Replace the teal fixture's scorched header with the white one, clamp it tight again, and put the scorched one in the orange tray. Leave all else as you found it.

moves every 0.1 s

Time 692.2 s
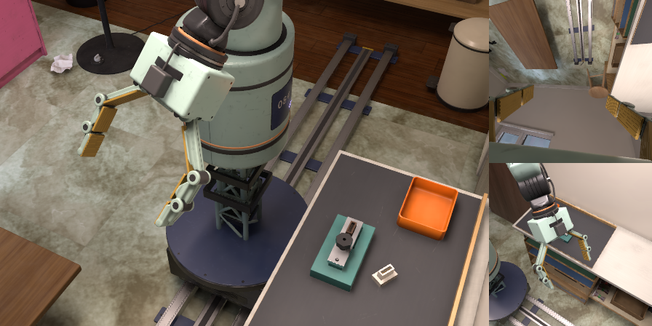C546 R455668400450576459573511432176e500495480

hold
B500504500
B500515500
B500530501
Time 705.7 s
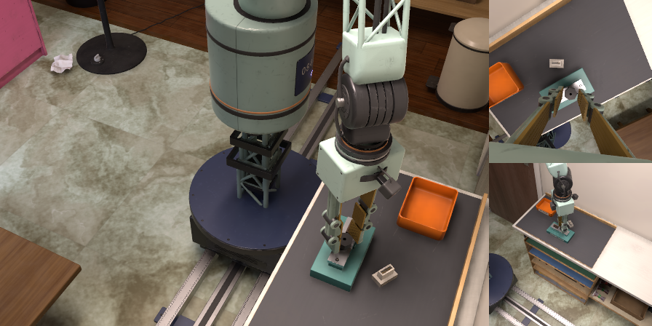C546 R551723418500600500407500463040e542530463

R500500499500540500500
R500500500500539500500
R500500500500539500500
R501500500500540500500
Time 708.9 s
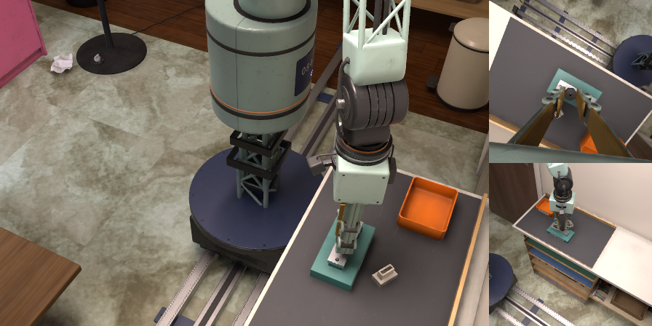C546 R551723418500600500509500600030e542530463

R500500500500460500500
R501500500500460500500
R501500500500460500500
R501500501500461500500
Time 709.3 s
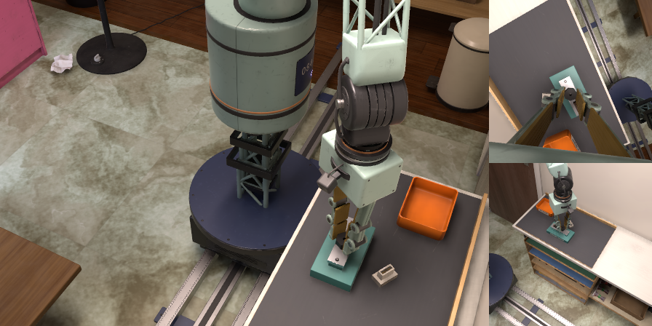C546 R551723418500600500445500583030e542530463

R501500501500460500500
R501500501500460500500
R500500501500460500500
R500500501500460500500
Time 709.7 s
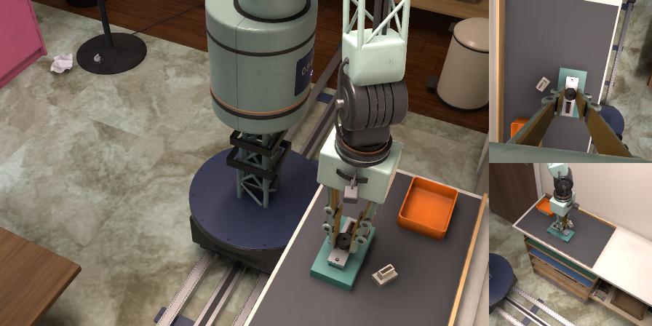C546 R551723418500600500407500537030e542530463

R501500501500460501500
R501500501500461501500
R500500501500461500500
R500500501500460500500
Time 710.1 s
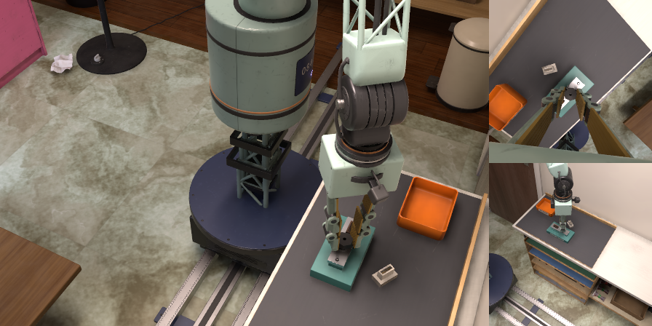C546 R551723418500600500402500478030e542530463

R500500501500460500500
R500500501500460500500
R500500501500460500500
R500500501500460500500
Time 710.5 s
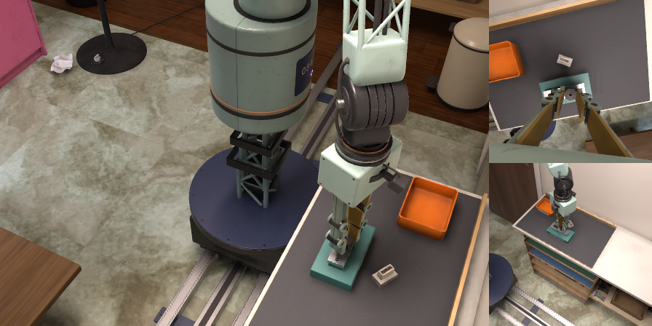C546 R551723418500600500427500431030e542530463

R500500501500460500500
R500500501500461500500
R500499501499461500500
R500499501499460500500
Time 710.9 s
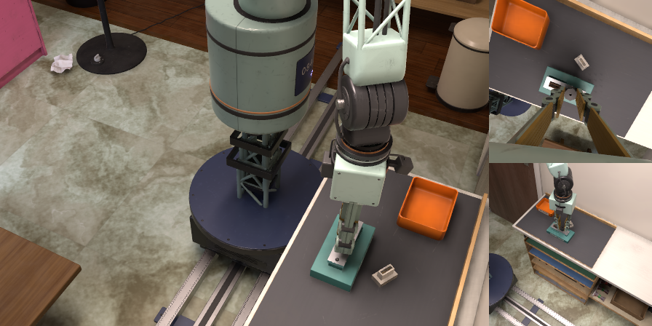C546 R551723418500600500486500401030e542530463

R500499501500460500500
R500499500499460500500
R500499500499460500500
R500499500499460500500
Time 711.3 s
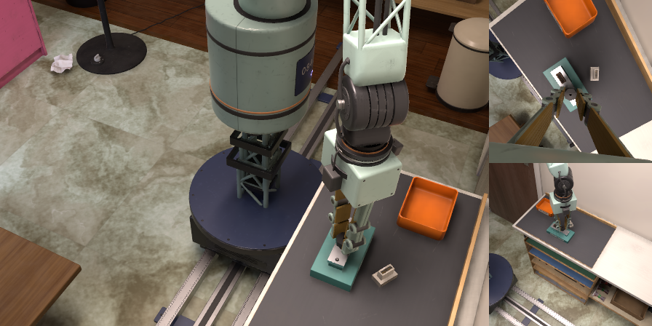C546 R551723418500600500538500408030e542530463

R500499500499460500500
R500498500499461500500
R500498500499461500500
R500498500499460500500
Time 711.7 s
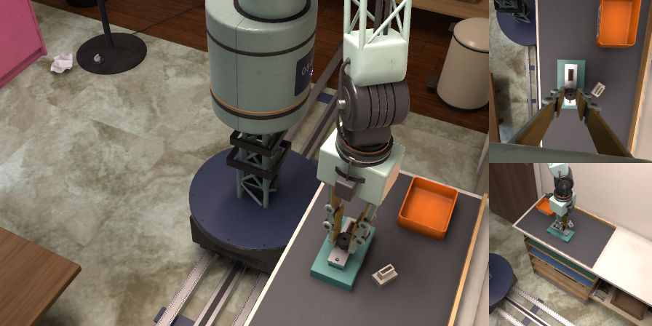C546 R551723418500600501588500452030e542530463

R500498500499460500500
R500498500499461500500
R500498500499471500500
R500498500499487500500
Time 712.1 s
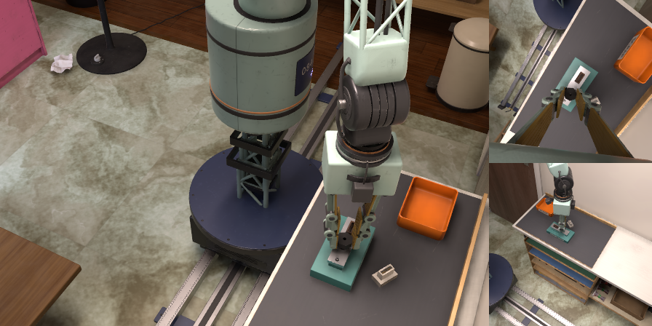C546 R551723418500600500600500499030e542530463

hold
hold
R500498500499500500510
hold
hold
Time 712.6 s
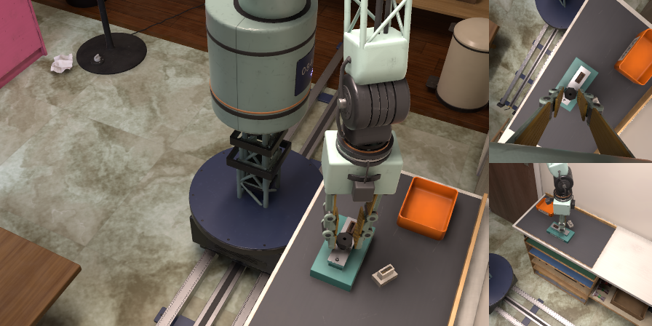C546 R551723418500600500600500499041e542530463

R500500500500500500500
R500500500500504500500
R500500500500518500500
R500501501500533500500
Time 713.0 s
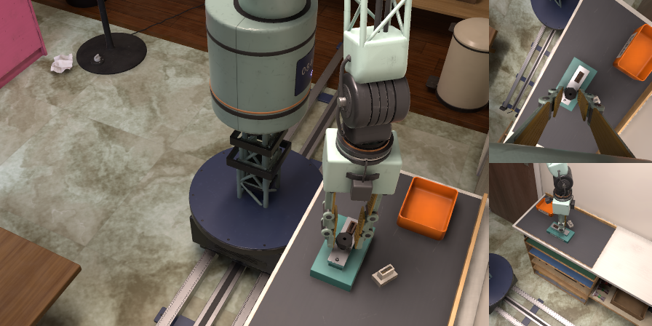C546 R551723418500600500599500488040e542529464

R500501500500539500500
R500500500500540500500
R500500500500540499500
R500500500500540499500
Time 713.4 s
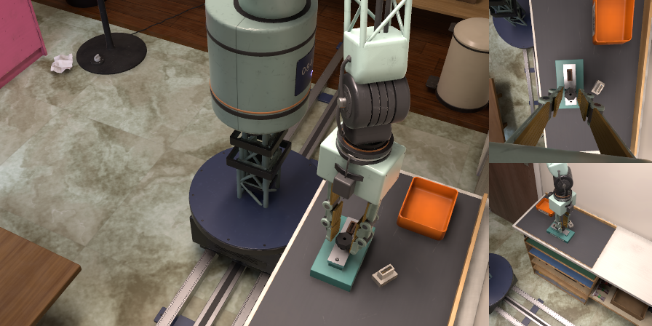C546 R551723418500600500575500434041e542530463

R500500500500540500500
R500500500500539500500
R500500500500539500500
R500500500500540500500
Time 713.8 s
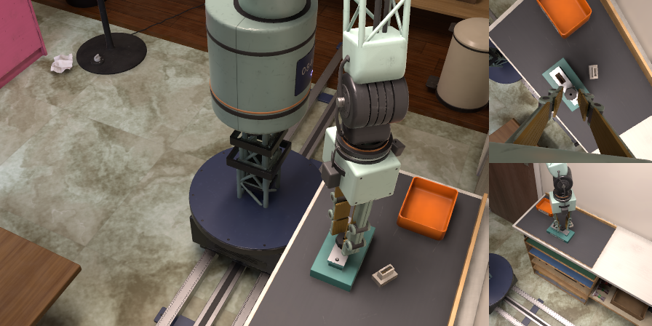C546 R551723418500600500532500405041e542530463

R501500500500540500500
R500500500500540500500
R500500500500540500500
R500501500500539500500
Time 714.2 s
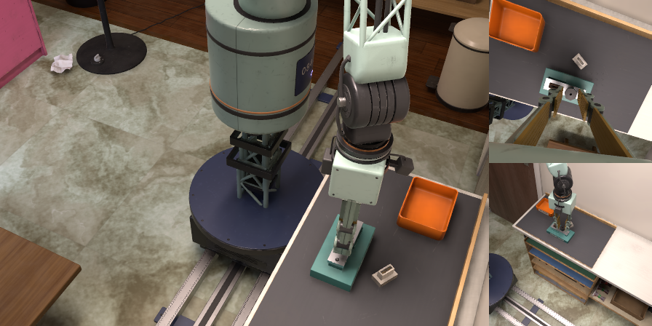C546 R551723418500600500472500404040e542530464

R500501500500539500500
R500500500500540499500
R500499500500540499500
R500500500500539500500
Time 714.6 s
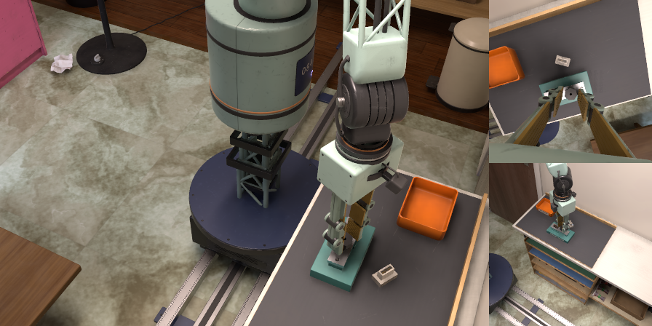C546 R551723418500600500418500443040e542530463

R500501500500539500500
R500500500500540500500
R500500500500540500500
R501500499500540500500
